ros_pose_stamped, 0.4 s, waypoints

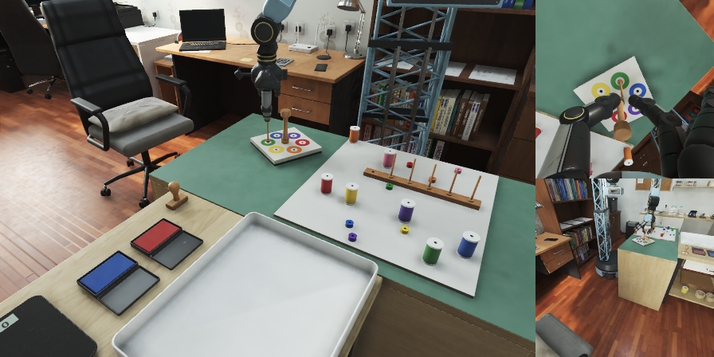R 484 -468 918, -9 -3 -100, -97 -21 10, 12, tips 0 -19 176, 30 125 157, 0 16 178, -30 124 158. Base. Camera 1555 -166 1390, -80 -23 -56, -26 96 -2
pose: {position: {x: 0.4838, y: -0.4676, z: 0.9184}, orientation: {x: 0.777, y: -0.628, z: -0.027, w: 0.042}}
gripper: {position: 0.0124}
thumb: {thumb_x: 0.0000, thumb_y: -0.0192, thumb_z: 0.1756}
index: {index_x: 0.0303, index_y: 0.1249, index_z: 0.1566}
middle: {middle_x: 0.0000, middle_y: 0.0164, middle_z: 0.1779}
ring: {ring_x: -0.0303, ring_y: 0.1239, ring_z: 0.1577}
base: {forward: 0.0000, left: 0.0000, turn_left: 0.000}

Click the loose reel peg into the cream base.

pose: {position: {x: 0.4664, y: -0.4723, z: 0.9184}, orientation: {x: 0.774, y: -0.631, z: -0.027, w: 0.036}}
gripper: {position: 0.0129}
thumb: {thumb_x: 0.0000, thumb_y: -0.0196, thumb_z: 0.1755}
index: {index_x: 0.0303, index_y: 0.1249, index_z: 0.1569}
middle: {middle_x: 0.0000, middle_y: 0.0160, middle_z: 0.1779}
ring: {ring_x: -0.0303, ring_y: 0.1246, ring_z: 0.1575}
